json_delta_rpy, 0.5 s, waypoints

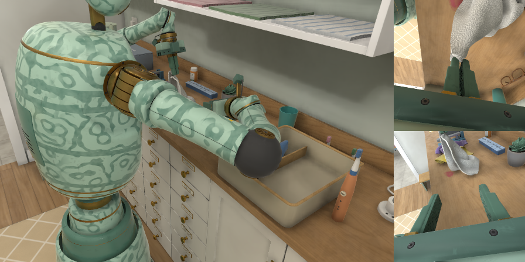R 413 -131 174, 19 93 -31, 98 -20 1, 59. L 445 175 190, 0 -35 -94, 100 0 0, 3. Base. Camera -200 -855 600, 52 70 -49, 81 -58 3

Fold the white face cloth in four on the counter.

{"right": {"position": {"x": 0.2, "y": -0.1, "z": -0.2}}, "left": {"position": {"x": -17.8, "y": -28.6, "z": 90.4}, "rotation": {"roll": -14.9, "pitch": 0.2, "yaw": 0.1}, "grip": 0.02}, "base": {"forward": 0.0, "left": 0.3, "turn_left": 0.0}}
